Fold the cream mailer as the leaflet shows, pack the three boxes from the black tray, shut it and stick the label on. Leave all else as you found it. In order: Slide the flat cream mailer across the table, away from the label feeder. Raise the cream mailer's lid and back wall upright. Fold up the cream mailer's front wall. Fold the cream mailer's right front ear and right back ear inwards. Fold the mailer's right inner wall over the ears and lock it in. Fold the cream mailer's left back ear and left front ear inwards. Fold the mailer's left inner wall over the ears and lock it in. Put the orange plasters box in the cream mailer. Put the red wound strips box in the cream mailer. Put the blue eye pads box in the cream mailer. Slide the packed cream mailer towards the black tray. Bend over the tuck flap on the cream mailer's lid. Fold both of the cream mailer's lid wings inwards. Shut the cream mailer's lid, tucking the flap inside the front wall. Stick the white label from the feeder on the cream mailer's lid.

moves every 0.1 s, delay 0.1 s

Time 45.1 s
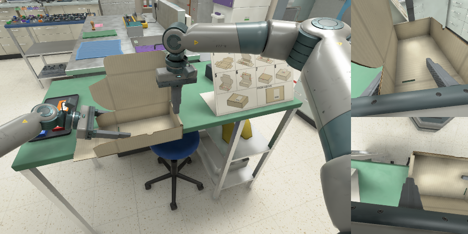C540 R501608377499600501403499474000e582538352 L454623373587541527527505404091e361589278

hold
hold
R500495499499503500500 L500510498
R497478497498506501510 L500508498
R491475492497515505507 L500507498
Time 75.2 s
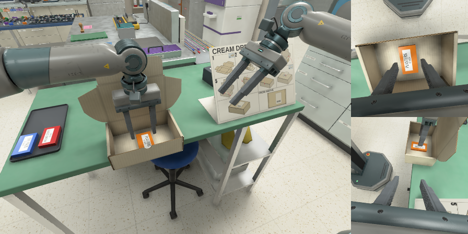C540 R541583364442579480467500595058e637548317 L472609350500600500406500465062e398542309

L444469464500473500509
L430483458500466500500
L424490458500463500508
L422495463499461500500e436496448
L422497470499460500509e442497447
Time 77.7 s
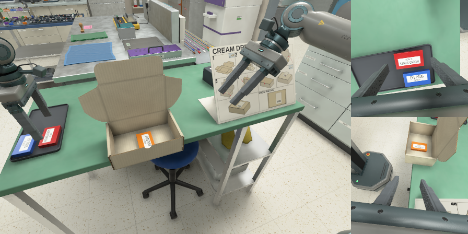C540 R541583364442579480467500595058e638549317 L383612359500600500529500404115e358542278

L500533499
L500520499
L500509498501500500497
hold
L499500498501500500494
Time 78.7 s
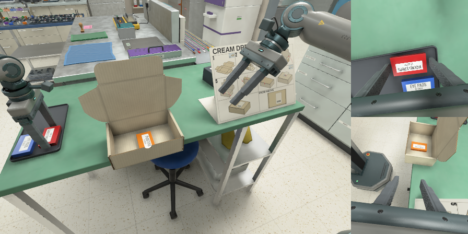C540 R541583364442579480467500595058e638549317 L383623359500600500530500404094e357548278

hold
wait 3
L501482498
L505465496
L518456488e502477498
L534458478e501475495
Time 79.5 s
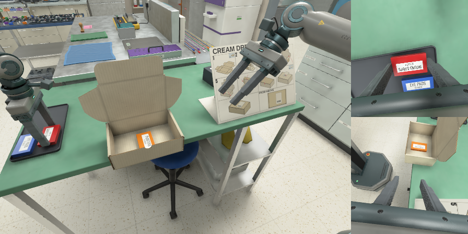C540 R541583364442579480467500595058e638549317 L383619359500600500530500405093e357546278

L551466468e501477495
L563473461e502478496
L570477457499499500500e505480500
L573478455
L575479455
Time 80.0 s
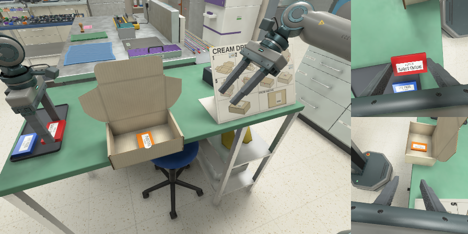C540 R541583364442579480467500595058e638549317 L401606349500600501530501405093e357537275

L575480458499499499500
L577484469
L578489483500499499500
L580496501e548488545
L582501516e558491551
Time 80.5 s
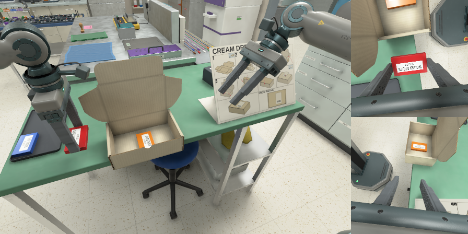C540 R541583364442579480467500595058e638549317 L430599335500600500531500405093e364530282

L582504526500499499500
L583505530
L583505531500499499500
L583506532
L583506532
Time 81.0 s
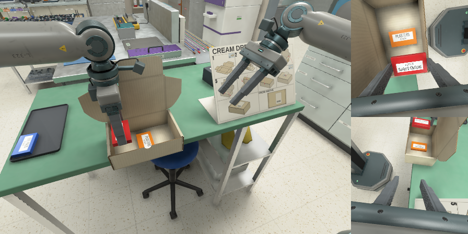C540 R541583364442579480467500595058e637549317 L461600344500600500532500405093e388527300

L579505531501499500500e579506533
L558503523e560504522
L534501513
L513500505
hold
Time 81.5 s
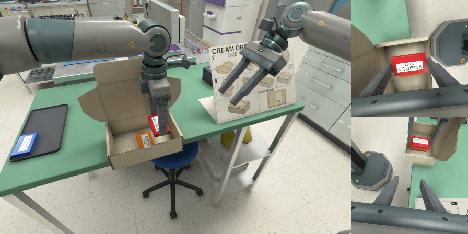C540 R541583364442579480467500595058e637548317 L487602354499600499533499406093e413529312

hold
hold
L500515501500501499500
L500530503
L499544503
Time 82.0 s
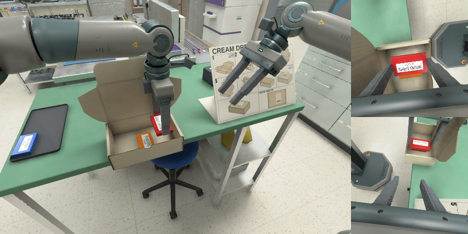C540 R541583364442579480467500595058e637548317 L488603355500600500533500406093e415529312

L498548503501501500500
L499544501
L499536499
L500523499
L499512499500500500500
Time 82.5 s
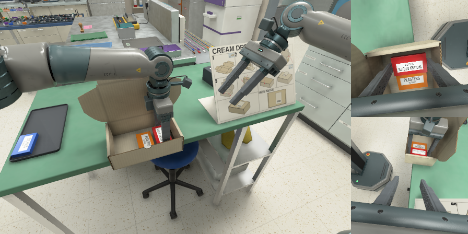C540 R541583364442579480467500595058e637548317 L488620356500600500532500405093e414539314

hold
hold
hold
L499499499500500500509
hold
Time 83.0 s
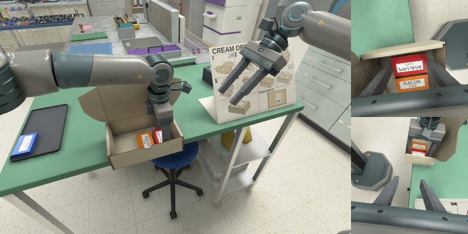C540 R541583364442579480467500595058e637548317 L488623356500600500532500405093e414541315

hold
L500499498
L500490498
L500471498
L498451497
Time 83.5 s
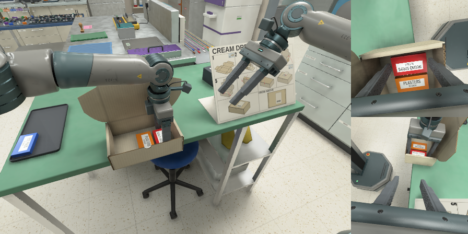C540 R541583364442579480467500595058e637548317 L488622356500600500532500405102e414541315

L493436494
L480437488500500500503
L459452480e462470479
L439470472
L424484466
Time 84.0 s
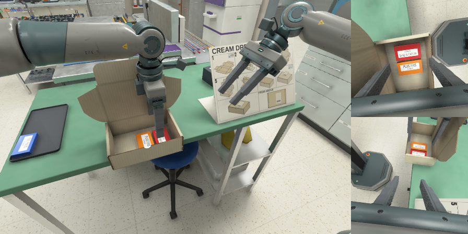C540 R541583364442579480467500595058e637548317 L481602353500600500532500405105e409530311

L417491463500500500504
L414494462
L413496462e426503451
L413498463e429505446
L412500469499500500504e435508445
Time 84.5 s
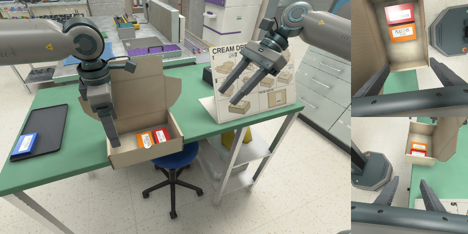C540 R541583364442579480467500595058e637549317 L450598340500600501532501405109e381527296

L412502479e443512447
L411506492e451517452
L411509505499501501500e461519460
L410512515e469520467
L410514520e476520474
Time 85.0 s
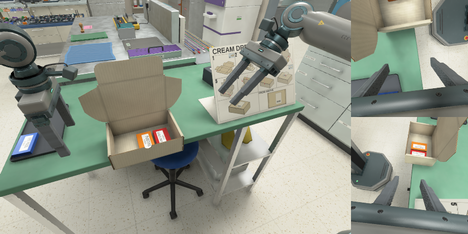C540 R541583364442579480467500595058e638549317 L417600336501600501531500405113e359531276

L409515523500500501503e480519477
L409515524e485518483
L409514524e489517488
L409514524e493516494
L421512520e497513500
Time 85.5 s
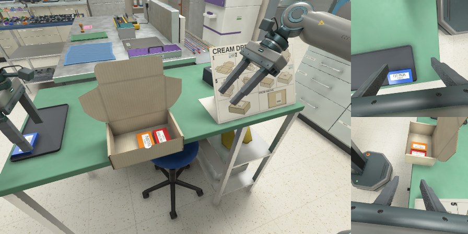C540 R541583364442579480467500595058e638549317 L383606345501600500531500405116e351538266

L446508513500501501500
L472504507
hold
L498499501501500501500
hold
